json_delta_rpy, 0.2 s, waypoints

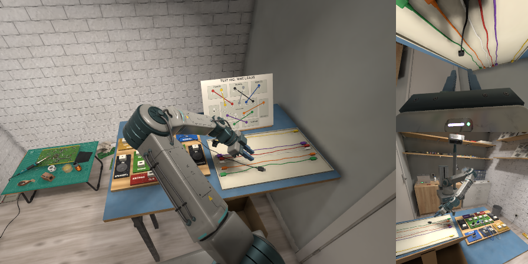R 465 -251 902, -33 -69 -64, 87 -49 7, 27. Base. Head -16 43. Camera 4 128 1551, 70 -20 -68, -28 -96 0

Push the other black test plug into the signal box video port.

{"arm": {"position": {"x": -11.1, "y": -20.0, "z": -24.8}, "rotation": {"roll": -2.7, "pitch": 4.6, "yaw": 3.4}}}
